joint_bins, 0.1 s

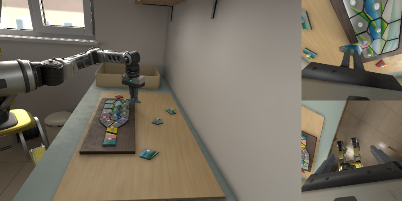R joints 155 29 -110 93 -35 103 -120, 320 -118 331, 0 0 -100, 0 -100 0, 110. L joints 78 118 -70 114 -88 98 -78, 210 549 78, -3 12 -99, -97 -25 0, 12. Torso joints 223. Base. Camera 856 -6 431, -63 67 -39, 70 71 7

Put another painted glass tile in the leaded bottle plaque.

128 128 128 128 128 128 128 255 125 131 129 129 133 130 163 1 128 128 128 128
